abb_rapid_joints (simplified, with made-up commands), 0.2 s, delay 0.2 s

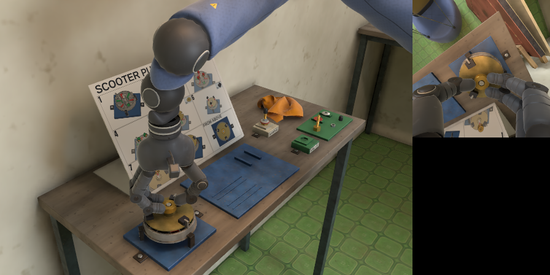R joints 119 4 -106 102 -71 25 138, 653 177 84, 1 -1 -100, 65 76 0, 19, tips 0 -22 158, 15 20 160, -15 18 161. Torso joints 538. Base. Camera 194 655 642, 52 -68 -51, -79 -61 1
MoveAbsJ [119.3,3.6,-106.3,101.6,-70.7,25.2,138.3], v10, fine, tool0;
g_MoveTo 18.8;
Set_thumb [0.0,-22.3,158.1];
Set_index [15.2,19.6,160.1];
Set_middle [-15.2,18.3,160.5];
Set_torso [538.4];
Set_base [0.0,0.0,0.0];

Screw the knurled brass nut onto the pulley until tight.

MoveAbsJ [119.8,3.6,-107.0,101.8,-69.5,25.6,132.0], v20, fine, tool0;
g_MoveTo 27.5;
Set_thumb [0.0,-26.7,158.0];
Set_index [15.2,23.3,160.1];
Set_middle [-15.2,22.1,160.5];
